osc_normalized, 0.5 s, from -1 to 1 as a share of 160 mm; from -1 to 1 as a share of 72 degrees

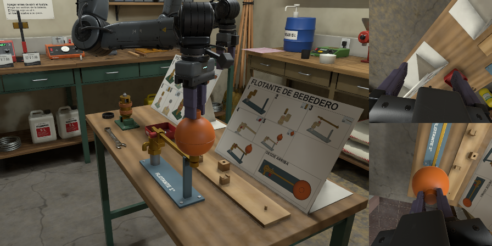R 428 -372 270, 0 0 -100, 9 100 0, 26. L 272 170 283, 0 0 -100, 0 -100 0, 94. Base. Camera 762 -988 510, -47 80 -36, 86 51 0

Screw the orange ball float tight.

[-0.002, 0.000, -0.001, 0.002, 0.001, -0.094, 0.12, 0.000, 0.000, 0.000, 0.000, 0.000, 0.000, -1.00, 0.000, 0.000, 0.000]
